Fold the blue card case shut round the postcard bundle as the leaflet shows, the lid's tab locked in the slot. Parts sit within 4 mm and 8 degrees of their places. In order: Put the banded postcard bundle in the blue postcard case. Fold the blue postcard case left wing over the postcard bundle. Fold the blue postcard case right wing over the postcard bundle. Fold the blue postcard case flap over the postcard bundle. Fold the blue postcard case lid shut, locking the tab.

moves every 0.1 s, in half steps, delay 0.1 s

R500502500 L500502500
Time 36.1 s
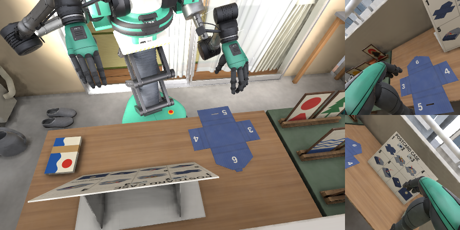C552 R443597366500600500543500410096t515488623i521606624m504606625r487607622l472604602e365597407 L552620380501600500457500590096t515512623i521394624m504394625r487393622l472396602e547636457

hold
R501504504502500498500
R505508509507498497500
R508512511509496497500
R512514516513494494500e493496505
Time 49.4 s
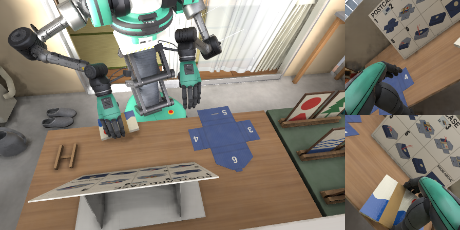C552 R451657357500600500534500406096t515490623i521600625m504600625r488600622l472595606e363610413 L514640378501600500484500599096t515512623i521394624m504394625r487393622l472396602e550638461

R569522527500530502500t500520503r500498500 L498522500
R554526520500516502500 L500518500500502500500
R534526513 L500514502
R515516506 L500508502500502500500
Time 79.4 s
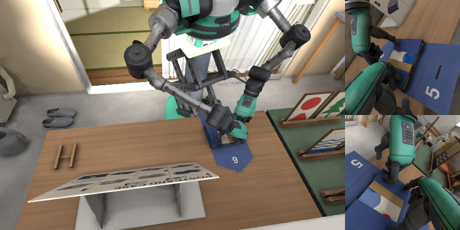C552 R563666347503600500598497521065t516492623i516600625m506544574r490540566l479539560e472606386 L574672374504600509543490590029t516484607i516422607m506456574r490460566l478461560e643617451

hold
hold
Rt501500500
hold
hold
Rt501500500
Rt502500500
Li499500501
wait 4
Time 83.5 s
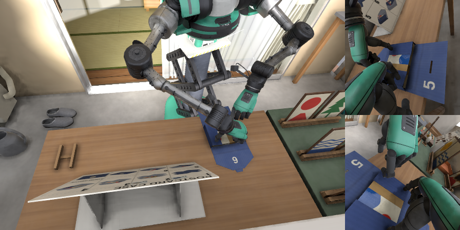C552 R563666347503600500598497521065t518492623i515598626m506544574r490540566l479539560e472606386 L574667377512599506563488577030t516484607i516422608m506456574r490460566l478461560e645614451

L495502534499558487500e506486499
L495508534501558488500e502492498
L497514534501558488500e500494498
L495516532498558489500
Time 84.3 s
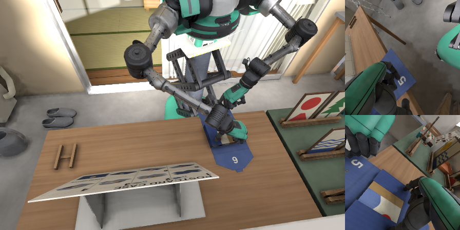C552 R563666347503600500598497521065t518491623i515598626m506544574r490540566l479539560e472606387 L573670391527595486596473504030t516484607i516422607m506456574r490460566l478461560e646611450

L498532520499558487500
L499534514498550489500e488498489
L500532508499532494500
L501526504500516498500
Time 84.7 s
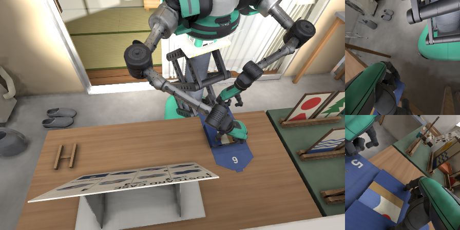C552 R563666347503600500598497521065t518491623i515598626m506544574r490540566l479539560e472606387 L573676395527592473587465467030t516484607i516422607m506456574r490460566l478461560e643611448

L502518502
L500508500
hold
Ri501494501
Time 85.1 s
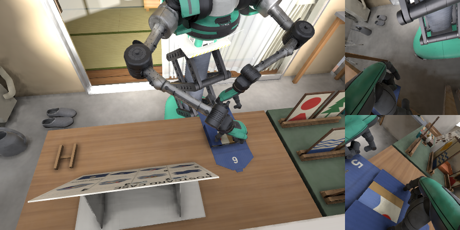C552 R563666347503600500598497521065t518491623i515598626m506544574r490540566l479539560e472606387 L573679395526592471584464460030t516484607i516422607m506456574r490460566l478461560e643612448

hold
hold
L500504498
hold
Ri500493502 L500504498
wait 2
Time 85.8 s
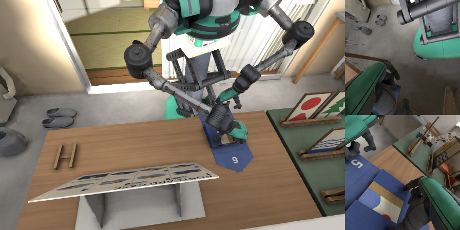C552 R563666347503600500598497520065t518491623i516598626m506544574r490540566l479539560e472606386 L573679395526592472585464461030t516484607i516422607m506456574r490460566l478461560e642612448

hold
Ri500495501
hold
Ri500496500
Ri500497500
Ri500498500
hold
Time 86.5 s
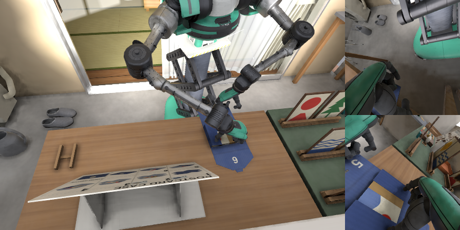C552 R563666347503600500598497521065t518491623i515598625m506544574r490540566l479539560e472606387 L573679395526592472585464461030t516484607i516422607m506456574r490460566l478461560e642612448

Ri500497501
hold
Ri501496501
hold
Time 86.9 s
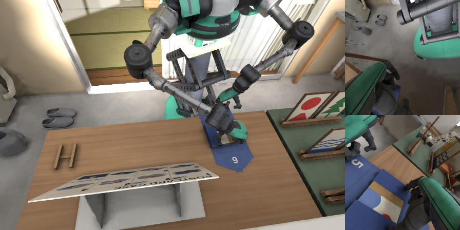C552 R563666346503600500598497520065t518491623i516598626m506544574r490540566l479539560e472606387 L573679395526592472585464461030t516484607i516422607m506456574r490460566l478461560e642612448

hold
Ri500496501
Rt499500500
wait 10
Ri500497500
hold
hold
hold
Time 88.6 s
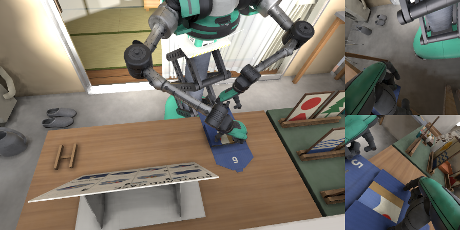C552 R563666347503600500598497520065t518491623i515599625m506544574r490540566l479539560e472606387 L573679395526592471585464461030t516484607i516422607m506456574r490460566l478461560e642612448

Ri500496501
Ri500495502
Ri500494502
hold
Ri501494501
Ri501495501
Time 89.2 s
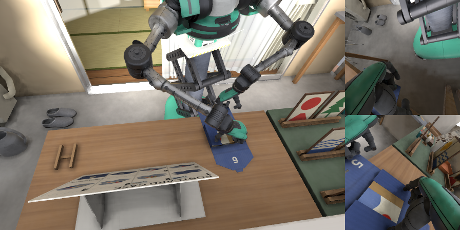C552 R563666347503600500598497520065t518491623i515598626m506544574r490540566l479539560e472606387 L573679395526592471585464461030t516484607i516422607m506456574r490460566l478461560e642612448

Ri501496501
hold
hold
Ri500497500
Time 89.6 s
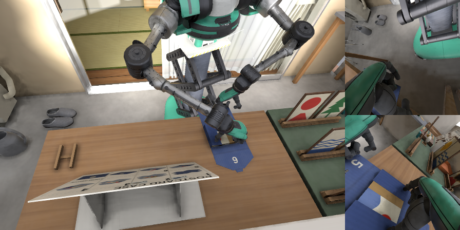C552 R563666347503600500598497520065t518491623i516598626m506544574r490540566l479539560e472606387 L573679395526592472585464461030t516484607i516422607m506456574r490460566l478461560e642612448

hold
Ri500498500
hold
hold
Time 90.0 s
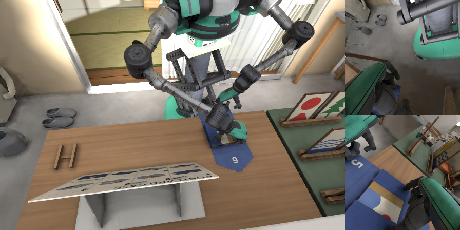C552 R563666347503600500598497520065t518491623i515598625m506544574r490540566l479539560e472606387 L573679395526592471585464461030t516484607i516422607m506456574r490460566l478461560e642612448

Ri500496501
hold
hold
Rt499501500i501495501
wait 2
Rt499500500i500495501
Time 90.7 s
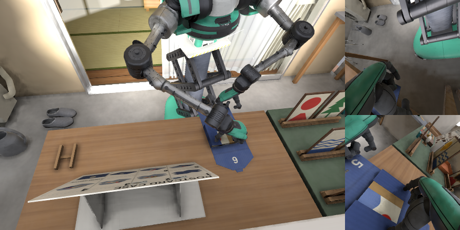C552 R563666347503600500598497520064t517492623i516598625m506544574r490540566l479539560e472606387 L573679395526592472585464461030t516484607i516422607m506456574r490460566l478461560e642612448

Ri500494501
hold
hold
Ri501494501
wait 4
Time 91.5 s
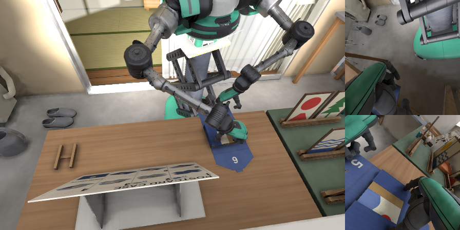C552 R563666347503600500598497520064t517492622i515597625m506544574r490540566l479539560e472606387 L573679395526592472585464461030t516484607i516422607m506456574r490460566l478461560e642612448

hold
hold
Rt500501500
hold
hold
hold
hold
hold
Ri500494501
hold
hold
hold
Rt501500500
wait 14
Rt501500500
hold
hold
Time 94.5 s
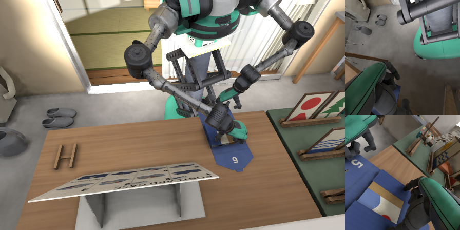C552 R563666347503600500598497521065t517491622i515597625m506544574r490540566l479539560e472606386 L573679395526592472585464461030t516484607i516422607m506456574r490460566l478461560e642612448

Ri500494502
hold
hold
Ri500495501
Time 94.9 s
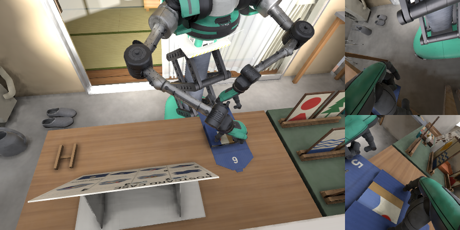C552 R563666347503600500598497521064t517491622i515596626m506544574r490540566l479539560e472606387 L573679395526592471585464461030t516484607i516422607m506456574r490460566l478461560e642612448

Ri500496500
Ri500497500
Ri500498500
hold
hold
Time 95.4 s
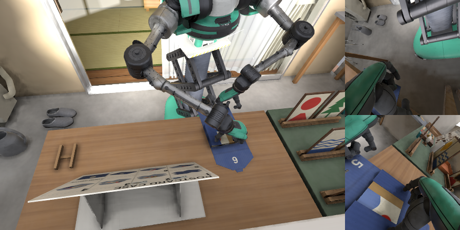C552 R563666347503600500598497521064t518491622i515597626m506544574r490540566l479539560e472606387 L573679395526592472585464461030t516484607i516422607m506456574r490460566l478461560e642612448

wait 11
Ri501496501
hold
hold
hold
hold
hold
hold
hold
Ri500497501
hold
hold
hold
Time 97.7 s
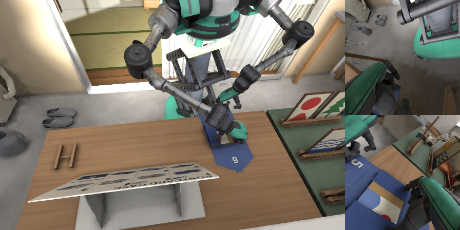C552 R563666347503600500598497520064t518491622i516597626m506544574r490540566l479539560e472606387 L573679395526592472585464461030t516484607i516422607m506456574r490460566l478461560e642612448

Ri500498500
Ri500499500
hold
Ri500499500
Ri500499500
Ri500499500
Ri500499500
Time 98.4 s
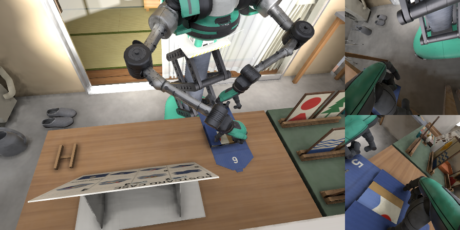C552 R563666347503600500598497521065t518491622i516598625m506544574r490540566l479539560e472606387 L573679395526592472585464461030t516484607i516422607m506456574r490460566l478461560e642612448

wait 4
Ri500498501
hold
Ri500497501
hold
Ri500498500
hold
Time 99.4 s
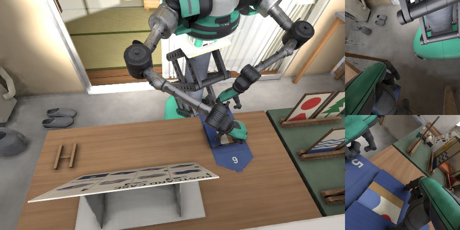C552 R563666347503600500598497521065t518491622i515597626m506544574r490540566l479539560e472606387 L573679395526592472585464461030t516484607i516422607m506456574r490460566l478461560e642612448

Ri500499500
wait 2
R500512502 L500504492
R502510502 L497504485
R504510501i500498500 L498502481
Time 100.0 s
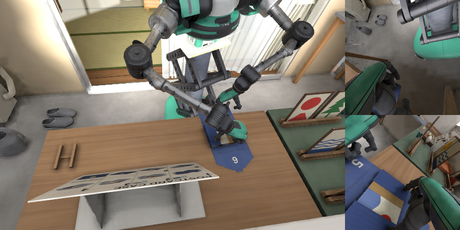C552 R563666347502600500598498520065t518491622i515597626m506544574r490540566l479539560e472606387 L572679394526592472585464460030t516484607i516422607m506456574r490460566l478461560e642612447

R506510501 L502502480
R506512501 L505502485
R504512501 L504502493
Ri500500501
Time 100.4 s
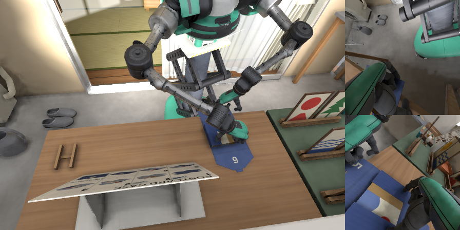C552 R564666347502600500598498520063t518491622i515594626m506544574r490540566l479539560e473606386 L573679391526592472585464460030t516484607i516422607m506456574r490460566l478461560e640612446

R502512500i500501500
hold
hold
Ri501503500 Li500501501
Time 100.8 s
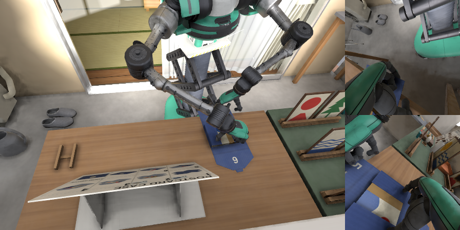C552 R564666347503600500598497520063t518491622i515593626m506544574r490540566l479539560e473606386 L573678391526592471585464460030t516484607i516422607m506456574r490460566l478461560e640612446

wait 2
Ri500504499
Ri500505499 Li500500499
Ri500506498
Ri500506498
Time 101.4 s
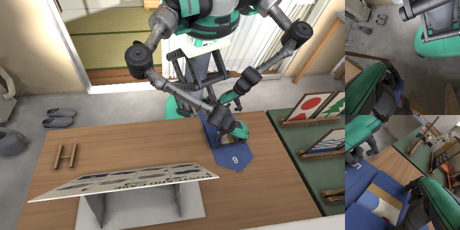C552 R564666347503600500598497520063t518491622i516593627m506544574r490540566l479539560e473606386 L573678391526592471585464460029t516484607i516423608m506456574r490460566l478461560e640612446

Ri500507498
Ri500505499
Ri500506499
Ri500505499
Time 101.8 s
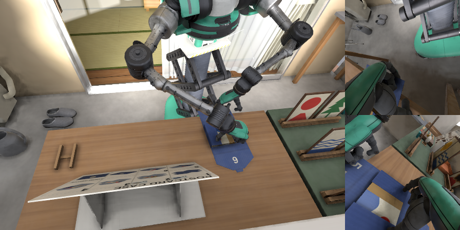C552 R564666347502600500598498520064t518491622i516595626m506544574r490540566l479539560e473606386 L573678391526592471585464460029t516484607i516422607m506456574r490460566l478461560e640612446

Ri500504499
Ri500502500
Ri500500501 Lm500500499
Ri500499501
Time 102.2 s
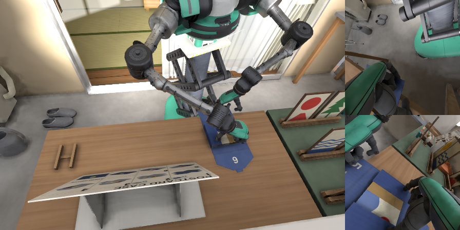C552 R564666347503600500598497520065t518491622i516597625m506544574r490540566l479539560e473606386 L573678391526592471585464460029t516484607i516422607m506456574r490460566l478461560e640612446

hold
Ri500500499
Ri500501499 Li500499500
Lm500501500
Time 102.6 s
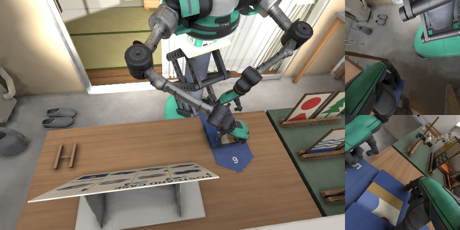C552 R564665347503600500598497520064t518491622i516597626m506544574r490540566l479539560e473606386 L573678391526592471585464461029t516484607i516422607m506456574r490460566l478461560e640612446

Ri500501500
Ri500499501
Lm500500501
Li500501500
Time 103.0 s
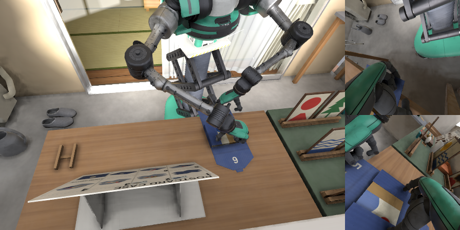C552 R564665347503600500598497520065t518491622i515597626m506544574r490540566l479539560e473606386 L573678391526592472585464461029t516484607i516422607m506457574r490460566l478461560e640612446

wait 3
Rt499501500i500501499 Lm500499500
hold
Ri500502499
Ri500501500
